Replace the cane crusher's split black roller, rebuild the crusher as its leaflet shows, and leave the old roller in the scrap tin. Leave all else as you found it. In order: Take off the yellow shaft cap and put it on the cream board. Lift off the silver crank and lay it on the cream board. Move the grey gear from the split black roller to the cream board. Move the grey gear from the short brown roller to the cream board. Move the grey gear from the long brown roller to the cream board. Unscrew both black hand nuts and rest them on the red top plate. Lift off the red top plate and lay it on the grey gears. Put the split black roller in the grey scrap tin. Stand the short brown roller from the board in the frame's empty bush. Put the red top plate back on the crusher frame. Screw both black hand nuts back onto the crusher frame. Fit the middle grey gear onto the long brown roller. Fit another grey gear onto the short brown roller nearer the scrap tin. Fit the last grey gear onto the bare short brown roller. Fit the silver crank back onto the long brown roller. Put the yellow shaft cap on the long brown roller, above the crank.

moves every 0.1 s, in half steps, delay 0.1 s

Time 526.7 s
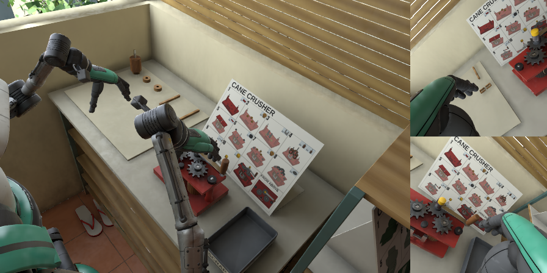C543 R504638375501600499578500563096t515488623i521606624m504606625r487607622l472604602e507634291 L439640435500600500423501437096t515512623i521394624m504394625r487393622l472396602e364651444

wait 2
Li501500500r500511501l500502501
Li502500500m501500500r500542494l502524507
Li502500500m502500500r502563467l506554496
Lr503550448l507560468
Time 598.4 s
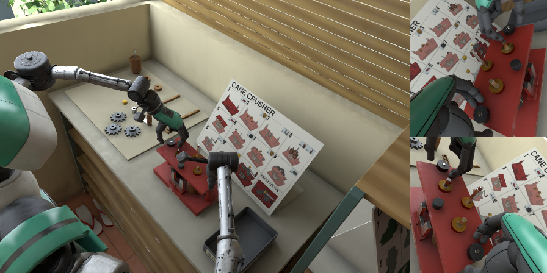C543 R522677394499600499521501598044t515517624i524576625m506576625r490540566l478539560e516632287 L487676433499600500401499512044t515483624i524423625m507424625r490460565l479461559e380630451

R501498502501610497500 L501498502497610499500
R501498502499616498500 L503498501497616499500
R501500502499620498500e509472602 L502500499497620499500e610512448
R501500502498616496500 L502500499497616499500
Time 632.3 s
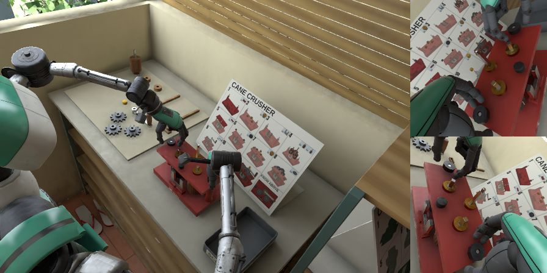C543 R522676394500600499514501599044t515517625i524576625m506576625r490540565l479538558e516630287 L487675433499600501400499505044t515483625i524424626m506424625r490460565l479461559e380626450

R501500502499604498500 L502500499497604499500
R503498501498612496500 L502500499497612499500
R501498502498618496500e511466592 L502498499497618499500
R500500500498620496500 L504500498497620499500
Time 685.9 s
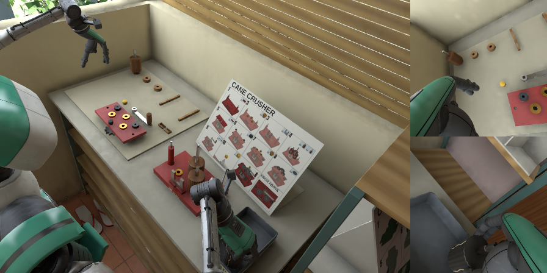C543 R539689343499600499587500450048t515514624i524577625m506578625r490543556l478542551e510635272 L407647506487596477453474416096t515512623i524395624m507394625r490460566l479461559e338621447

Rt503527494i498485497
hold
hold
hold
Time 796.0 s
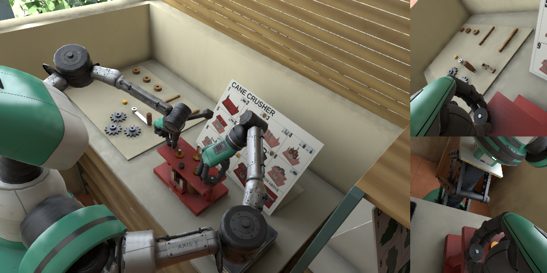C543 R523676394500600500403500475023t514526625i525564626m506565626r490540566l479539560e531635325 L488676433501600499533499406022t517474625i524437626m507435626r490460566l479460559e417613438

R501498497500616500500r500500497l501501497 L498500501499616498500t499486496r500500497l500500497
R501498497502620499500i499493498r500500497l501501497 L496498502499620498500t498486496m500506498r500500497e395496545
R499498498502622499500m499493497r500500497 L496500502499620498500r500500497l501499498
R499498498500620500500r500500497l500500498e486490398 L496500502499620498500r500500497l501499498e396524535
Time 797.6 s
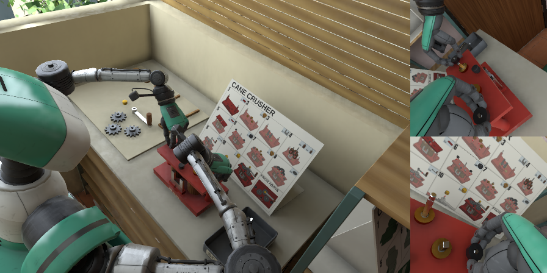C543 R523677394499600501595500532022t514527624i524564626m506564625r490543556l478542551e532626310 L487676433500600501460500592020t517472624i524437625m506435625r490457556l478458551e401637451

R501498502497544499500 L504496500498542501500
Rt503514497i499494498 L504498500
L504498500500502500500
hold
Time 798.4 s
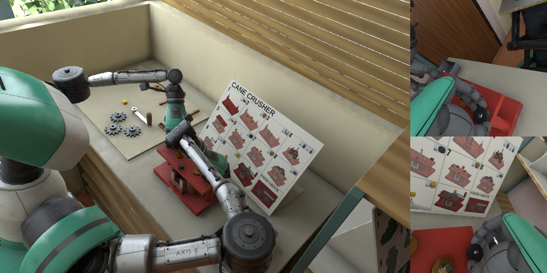C543 R523677394500600500600500504022t514527624i524564625m506564625r490543556l478542551e532625316 L487676433500600500488500599021t517472624i524436626m506435626r490457556l478458551e406637449

R500500500500466500500t500499500i500502500m500502500 L504498500500464500500t500501500i500498500m500499500
R500500500501432502500t500499500i500502500m500502500e503508433 L501500502500430500500t499501500i500498500m500498500
R501500497501402502500t500498500i500503500m500503500 L499500503500400500500t500502500i500498500m500497500
R500498496500386500500t500494500i500507500m500508500r500499502l500499501 L496500500500386500500t499506499i499493499m500493499r500501502l500501501e403480522
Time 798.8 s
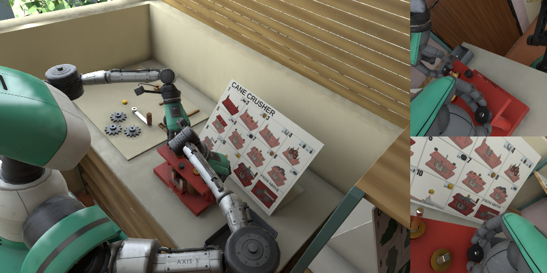C543 R523677394499600499589501546028t514524625i524567626m506566626r490543556l478542551e532627303 L488676434500600500446500584027t517474625i525433626m506432626r490457556l478458551e395637453

R498498496502384499500t501490500i500509500m500510500r500496503l500500503 L497498499500386500500t499508500i499488499m500491500r500503503l500501504
R499498498503390501500t501494500r500499505l500499504 L499498498500390500500i499492500r500501505l500501503
R502500499501396502500t501498500i500504500r500499503l501497504 L499500498499396498500m500497500r500501503l501501505e459454499
R502500499501398502500r500501505l501498505e493506470 L499500498499400498500r500500502l500500503
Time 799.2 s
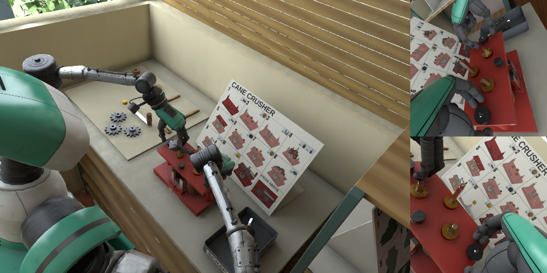C543 R523676394500600499532501595044t515516625i524576626m506576626r490541560l478540555e530632288 L487676433500600500403500523043t516482625i524423626m506424625r490459560l478460555e381630454

R500500500501400502500 L500500500500400500500i500501500r500500502l500500503e498468496
R500498500502400504500r500501503 L500498500501398502500r500500502e523486497
R500500500502394504500r500500502l500500501 L502498499501394502500r500500502
R501500502502388504500 L503498501503388501500r500500502l501500501
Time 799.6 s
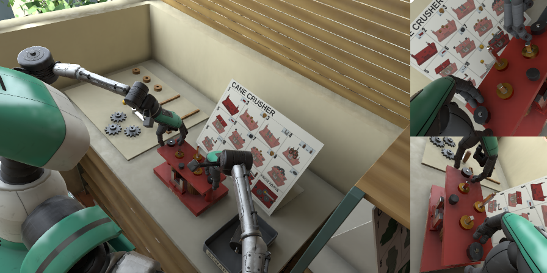C543 R523676394500600499462501593044t515517625i524576626m506576626r490541564l479539559e531632290 L487676433500600499411499455043t515482625i524424626m506424625r490459563l478460558e385625454

R500502500501382502500r500499501 L501500502503382501500r500500502
R498500501499380503500r500499501 L500500500502380504500r500500502l500501501e602466466
R498500501499380503500 L500500500502380504500l500501501
R496498502499380503500 L500498500502378504500r500501501e607466445
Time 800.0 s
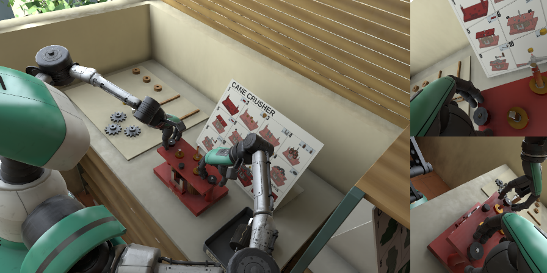C543 R523676394500600500411500545044t515517625i524576626m506576626r490540566l478539559e533634303 L488676433501600498462499407043t515482625i524424626m506424625r490459565l478461559e398622450

R497500499498380501500 L499502498502378504500e601456435
R498498501498386501500e483492600 L499496498502386504500r500500501e587460433
R498500501497426499500 L498496496502426504500
R498496501497468499500 L499496498499468503500
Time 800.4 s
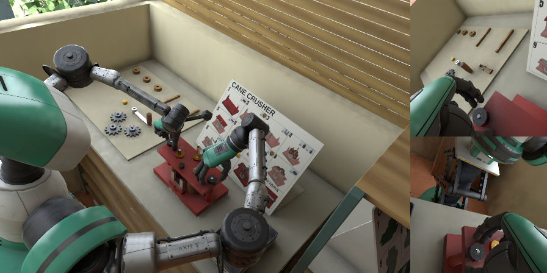C543 R523676394499600501405499468044t515517625i524576626m506576626r490540566l478539559e531634324 L488676433502600500540499408043t515482625i524424626m506424625r490460566l478461560e417614439

L496500497499494503500
hold
hold
hold
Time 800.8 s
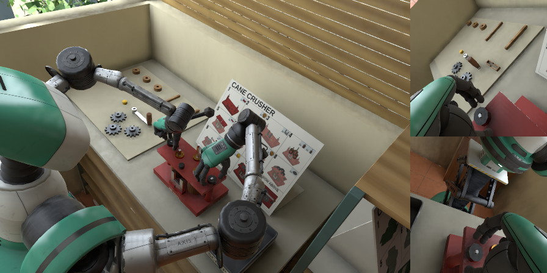C543 R523676394499600500407499462044t515517625i524576626m506576626r490540566l478539559e530633328 L487676433500600500545499411043t515482625i524424626m506424625r490460566l478461560e420614437

hold
R499500498
hold
hold
hold
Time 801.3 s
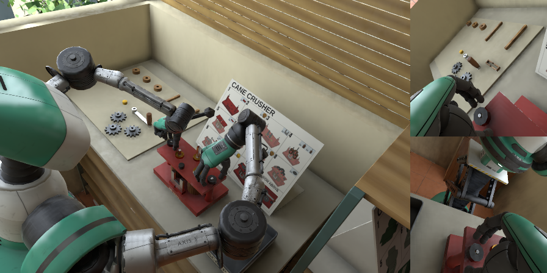C543 R523676394499600500407499462044t515517625i524576626m506576626r490540566l478539559e530633328 L487676433500600499545499411043t515482625i524424626m506424625r490460566l478461560e420614437

Rt500506500i500494500m500494500 Lt500494500i500506500m500505500
R499498498500502500500t500512500i500488500m500488500 L500500500500502500500t500488500i500512500m500511500
R499498498500506500500t500512500i500487500m500487500 L500500500500506500500t499488500i500513500m500512500
R499498498500510500500t500511500i500494500m500494500 L500498500500510500500t500495500i500503500m500505500
R500500500500518500500t500500499m500498499 L500498500500518500500t500496498i500501499m500500499r500500499l501500499
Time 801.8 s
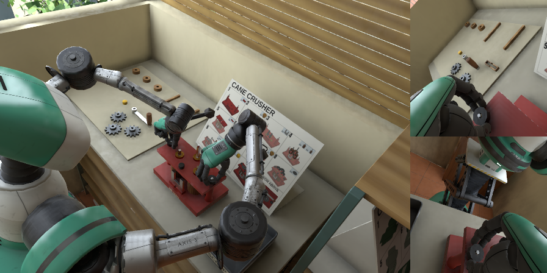C543 R523676394499600500406499465024t515527625i524565626m507566626r490540566l478539559e531633327 L488676433500600499543499410024t515473625i524435626m506434626r490460566l478461560e419614437

R500500500500530500500t501506498i499497499m500496498r500500499 L500500500500530500500t501490497i499504498m500502498r500500497l501500497
R500500500502564499500t502511497i499494498m499493497r500500497l501500498 L499500503499564498500t501487496i499507498m500505498e455482522
R500500500501598497500t502515496i499493498m499491497e514500411 L497498504499596498500t500488497i499505499m500505498r500500497l501500497
R499498498499616498500r500500497l501501497 L496498502499616498500t499487497i499504499m500506498r500500497l501500497
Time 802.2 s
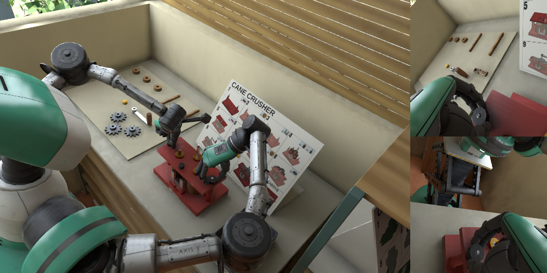C543 R523676394500600500400500506022t515528624i524564625m506566626r490540564l479539558e533634317 L488676433500600499502499400021t518472624i523437625m506435624r490460563l479461557e411611441

R500498500500620500500t502512497m500491497r500500497 L496498502499620498500r500500497
R502500499502622499500r500500497l501500498e492492388 L495500503499620498500r500500497l500500498e394520543
R502498499502620499500r500500497l500500498 L496500505499620498500t497487496i500504499m500504499r500500497l500500498
R502498499502614499500l500500498 L497500504499614498500t496487496
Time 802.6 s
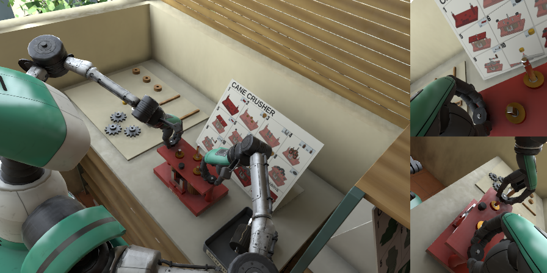C543 R522676394500600499437501578021t515529624i524564626m506567626r490540560l479540555e532633296 L488676433500600499428499431020t518471624i523436625m506435624r491460559l479461554e391614450

R502500499502610499500i498493498r500501497l500500498 L497500504499608498500t495488496r500499498l500499498e428534523
R504498498502604499500 L498498505498602496500
R504498498502600499500l500501498 L499498507498598496500
R502500499502598499500 L501498506498598496500m500506498r499499499l500499499
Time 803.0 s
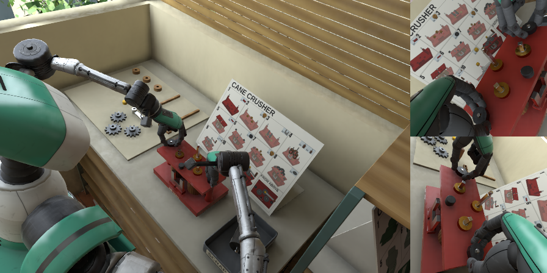C543 R522676394499600500505500600021t516529624i524565626m506567626r490541558l479540552e530632287 L487676433500600500400500496020t517471624i524436625m506434625r491459558l479460552e381622453

R502498499499598498500t500511497i499492498r499501499e504482520 L503498505499598498500e513574511
R504500498499600498500 L503498505499600498500
R503500501499608498500t499511497i499491497r500501499l500501499 L503498505497606499500t495488497r500499499l500499500
R502500499499616498500e512472595 L505498504499614498500
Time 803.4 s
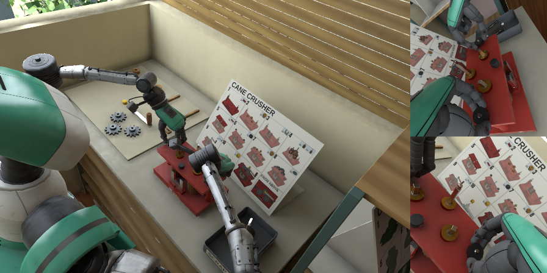C543 R522677394499600500568501573021t516529624i524565626m506566626r490542557l478541551e531629294 L487676433500600500421500562020t517471624i524436625m507434625r490458557l478459551e387634454

R503500501499620498500 L505498504499620498500
R504500500497618499500e499472616 L505496502497618499500
R502500499499582498500 L506496499497584499500
R501498497499538498500i498494498m500493497r499501499 L506496499
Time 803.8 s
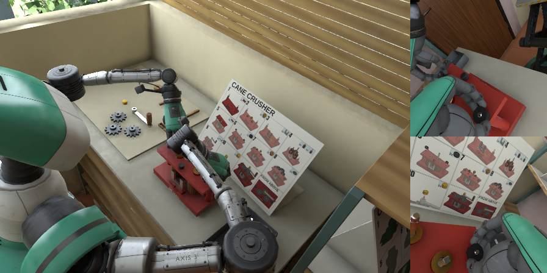C543 R523677394500600500600500507021t515528624i525563625m506565625r490542556l478542551e532624314 L487676433500600499484501599021t517470624i524435625m507434625r490458556l478458551e405638450

L504496498500508500500
hold
hold
R501498497500496500500t500508498i499496499m500496498 L505498497500498500500t497494498i499503499m500504499
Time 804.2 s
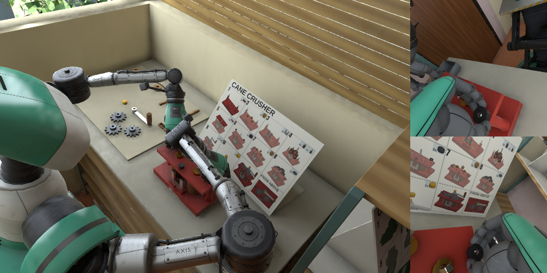C543 R523677394500600500600500503021t515528624i524564625m506565625r490543556l478542551e531624316 L487676433500600499488501599021t517470624i524435625m507433625r490458556l478458551e406638449

R501500497500492500500t500501500i500499500m500499500 L505498497500494500500t499499500i500501500m500501500
R501500497500482500500t500499500i500501500m500501500 L505498497500482500500t500501500i500499500m500499500
R503500496500466500500t500498500i500502500m500501500 L504498500500466500500t500501500i500498500m500498500
R501498497500434500500t500498500i500502500m500502500 L503500501500434500500t499501500i500498500m500497500
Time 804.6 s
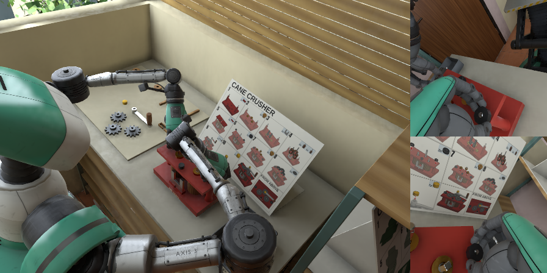C543 R523677394500600500599500511024t516526625i525565625m506566626r490543556l478542551e532624314 L488676433500600500480500598024t517473625i524434625m507433625r490458556l478458551e405638450

R501498497501406502500t499498500i500503500m500503500 L500500500500406500500t499501500i500498500m500497500e414490526
R499498498501390502500t499494500i500507500m500508500r500498502l500499502 L497498499500392500500t499508500i500493500m500493500r500501502l500501502
R499498498502386499500t499491499i499509500m500509500r500499503l500499503 L496498497500390500500t499511499i499491500m500493500r500501504l501502503
R499498498502390499500t500494500r500498507l501497504e486520419 L497500499500394500500t499508500r500501503l501502505e431464507
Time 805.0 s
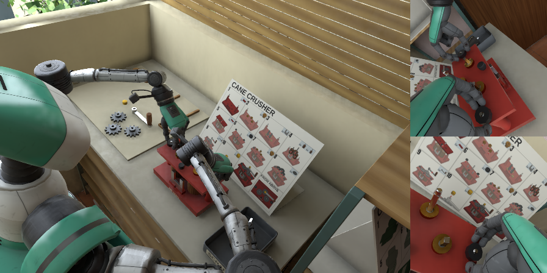C543 R523677394499600499566501575038t515520624i524573625m506574626r490541557l478541552e531629294 L488676433500600500419499559039t516480624i524426625m507425625r490459558l478459553e387635454

R502498499503396501500l501499505 L499500498499398498500t499503500r500501506l500501504
R500496500503400501500 L500498500499402498500
R500498500503402501500r500500502l500500503 L499500498500402500500r500500504l500500502
R500498500504400503500r500500502 L500500500501400502500r500500502e520482496
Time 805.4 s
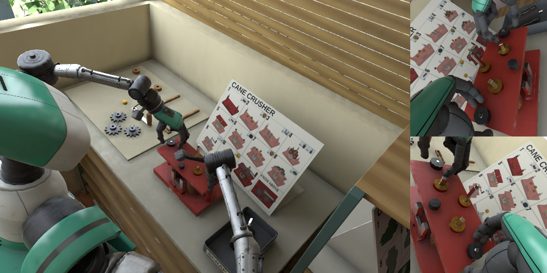C543 R522677393500600498503502600044t515517625i524576625m506577626r490540563l478540557e530632287 L487676433500600499400500494044t515483624i523423625m507424625r490460564l478460557e381627454

R503500501502396504500r500500502l500500502 L502500499501396502500r500500502l500500502
R501498502504392503500r500500502 L502500499501392502500
R501498502503388501500l501500501e514502569 L501500502503390501500l501500501e581474482
R499498503503404501500 L500500500504404503500m499500500
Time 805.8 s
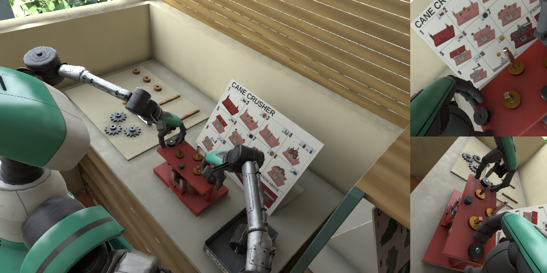C543 R523677393500600499443500582044t515517625i524576625m506577626r490540565l478539559e531633292 L488676433501600498424500436044t515483624i523423625m507424625r490460566l478460559e387625453

R499498503501444502500 L498500501504444503500
R498498501501480502500 L497498499501480502500
hold
L499498498
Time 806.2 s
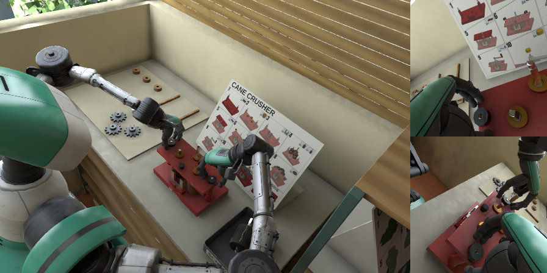C543 R523676394500600500418499557044t515517625i524576625m506577626r490540566l479539560e533633302 L487676433501600499450500413044t515483624i523423625m506424625r490460566l479460559e397623451

Rt500502500i500499500m500498500 Lt500498500i500502500m500501500
Rt500508500i500493500m500492500 Lt500492500i500507500m500507500
R500500500500502500500t500513500i500488500m500487500 Lt500488500i500512500m500512500
R500500500500506500500t500512500i500488500m500487500 L498500501500504500500t500488500i500512500m500512500
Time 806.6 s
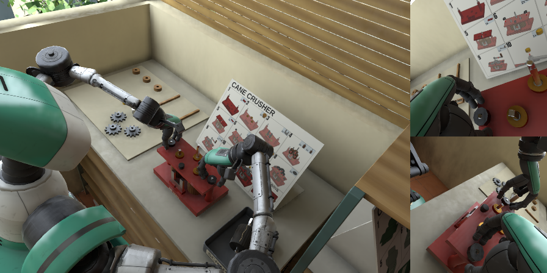C543 R523676394500600500418499557035t515521625i524572625m506572626r490540566l479539560e533633302 L488676433501600499450500414035t515478625i523428625m506428625r490460566l479460559e398623450

R500500500500508500500t500502499i500499500m500498499 L498500501500508500500t500498500i500503500m500502500
R502500499500516500500t500504498i500500499m500498498r500500499l500500499 L500500500500516500500t500496498i500500499m500499499r500500499
R502500499500526500500t501511496i499497498m500494496r500500497l500500497 L500500500500526500500t500489496i499502498m500502498r500500497l500500498
R502498499499554498500t502515496i499494498m500492497 L500500500500554500500i499503499e455510513
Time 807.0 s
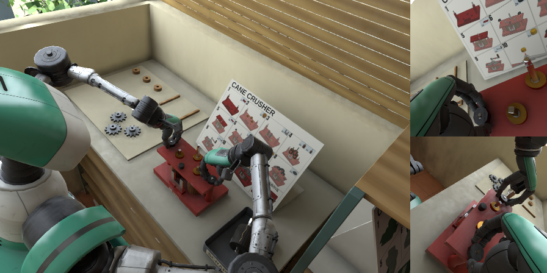C543 R523677394499600500425499566023t515529623i524566625m506568625r490540565l479539558e532634299 L488676433500600499441500420023t516473624i523435625m506434624r490460565l479460558e395623451

R500498500499586498500t501513497m500491497r500500497l501500497 L498498501500586500500t500489497i500503499m500503499r500500497l500500497
R500498500499604498500i499493499m499490497r500500497e486488435 L499498503499604498500t500488497i500504499m500503499r500500497e426520515
R500498500502606499500l501501498 L499498503498606496500t500487497i500505499m500504499r500500497l501499498
R502498499502604499500i499493498r500500497l500501498 L502498504498604496500t499487497r500500497l501499498
